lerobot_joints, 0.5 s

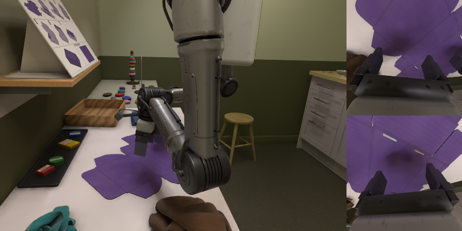R joints -11 35 -35 120 20 -89 38, 243 -215 63, 0 0 -100, 10 -99 0, 94. L joints -10 8 -49 122 -9 -105 53, 229 23 125, 14 1 -99, 10 -99 0, 94. Torso joints 491. Base. Camera -59 747 507, 24 -91 -33, -96 -26 4
{"right_j1.pos": -11.2, "right_j2.pos": 34.7, "right_j3.pos": -35.4, "right_j4.pos": 119.6, "right_j5.pos": 20.2, "right_j6.pos": -89.0, "right_j7.pos": 38.3, "right_grip.pos": 100, "left_j1.pos": -9.7, "left_j2.pos": 7.7, "left_j3.pos": -49.3, "left_j4.pos": 121.7, "left_j5.pos": -9.2, "left_j6.pos": -104.6, "left_j7.pos": 52.8, "left_grip.pos": 100, "t1.pos": 491.4, "forward.pos": 0.0, "left.pos": 0.0, "turn_left.pos": 0.0}

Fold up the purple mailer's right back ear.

{"right_j1.pos": -11.2, "right_j2.pos": 34.7, "right_j3.pos": -35.4, "right_j4.pos": 119.7, "right_j5.pos": 20.3, "right_j6.pos": -88.9, "right_j7.pos": 38.3, "right_grip.pos": 100, "left_j1.pos": -9.7, "left_j2.pos": 7.7, "left_j3.pos": -49.4, "left_j4.pos": 121.7, "left_j5.pos": -9.4, "left_j6.pos": -104.6, "left_j7.pos": 52.8, "left_grip.pos": 100, "t1.pos": 491.4, "forward.pos": 38.8, "left.pos": -97.5, "turn_left.pos": 18.1}
